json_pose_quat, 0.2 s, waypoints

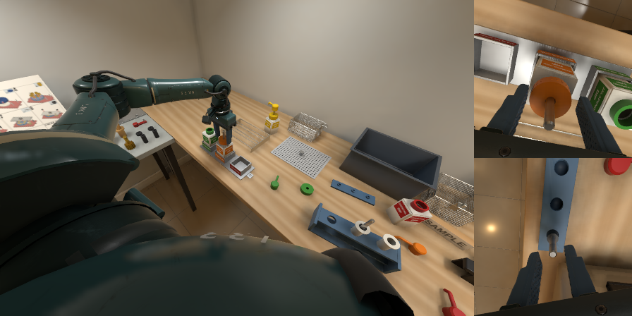R 270 -493 106, 1 0 -100, 99 15 1, 28. L 494 379 119, 0 0 -100, 16 99 0, 57. Base. Camera 96 45 541, 57 38 -73, 55 -83 0
{"right": {"position": [0.270, -0.493, 0.106], "rotation": [0.002, 0.653, 0.758, 0.003], "gripper": 0.028}, "left": {"position": [0.494, 0.379, 0.119], "rotation": [0.001, 0.079, 0.997, -0.001], "gripper": 0.057}, "base": [0.000, 0.000, 0.000]}

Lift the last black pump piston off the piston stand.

{"right": {"position": [0.270, -0.493, 0.080]}, "left": {"position": [0.494, 0.372, 0.159], "rotation": [0.001, 0.074, 0.997, -0.001], "gripper": 0.054}}
